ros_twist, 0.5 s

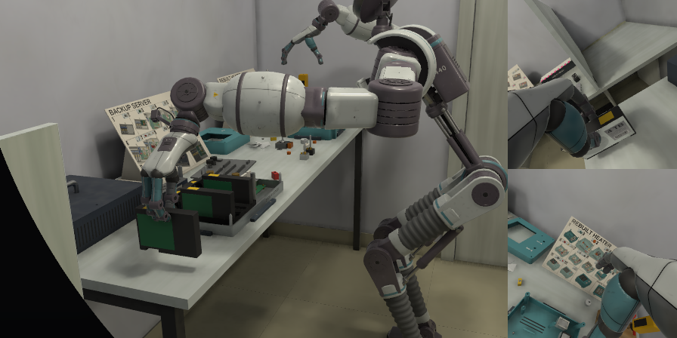R 592 -456 1095, 0 0 -100, 100 0 0, 119, tips 21 -28 143, 30 144 145, 6 145 145. L 461 932 918, 0 1 -100, 2 -100 -1, 20, tips 21 -39 152, 30 -79 154, 6 -80 153. Base. Camera -145 1830 1325, 38 -88 -29, -92 -39 -4

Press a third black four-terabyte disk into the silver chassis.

right_twist: {linear: {x: 0.000, y: 0.000, z: 0.000}, angular: {x: 0.00, y: 0.00, z: 0.00}}
right_gripper: {position: 0.119}
right_thumb: {thumb_x: 0.000, thumb_y: 0.000, thumb_z: 0.000}
right_index: {index_x: 0.000, index_y: 0.000, index_z: 0.000}
right_middle: {middle_x: 0.000, middle_y: 0.000, middle_z: 0.000}
left_twist: {linear: {x: -0.027, y: -0.029, z: 0.171}, angular: {x: 0.00, y: 0.00, z: 0.00}}
left_gripper: {position: 0.005}
left_thumb: {thumb_x: 0.000, thumb_y: 0.000, thumb_z: 0.000}
left_index: {index_x: 0.000, index_y: 0.000, index_z: 0.000}
left_middle: {middle_x: 0.000, middle_y: 0.000, middle_z: 0.000}
cmd_vel: {linear: {x: 0.000, y: 0.000}, angular: {z: 0.000}}
